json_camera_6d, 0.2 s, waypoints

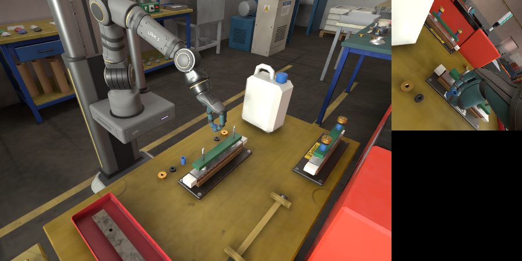R 61 -13 707, 0 81 59, 72 41 -56, 7, tips 13 28 104, 19 50 105, 5 46 105. Base. Camera 497, 0 -81 -59
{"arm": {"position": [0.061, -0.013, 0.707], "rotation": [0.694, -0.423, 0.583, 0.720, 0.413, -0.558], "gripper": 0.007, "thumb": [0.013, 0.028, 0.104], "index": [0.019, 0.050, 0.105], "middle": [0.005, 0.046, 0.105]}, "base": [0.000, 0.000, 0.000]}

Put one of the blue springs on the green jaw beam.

{"arm": {"position": [0.092, -0.038, 0.657], "rotation": [0.694, -0.424, 0.582, 0.720, 0.413, -0.557], "gripper": 0.000, "thumb": [0.014, 0.043, 0.099], "index": [0.018, 0.041, 0.102], "middle": [0.004, 0.040, 0.102]}, "base": [0.000, 0.000, 0.000]}
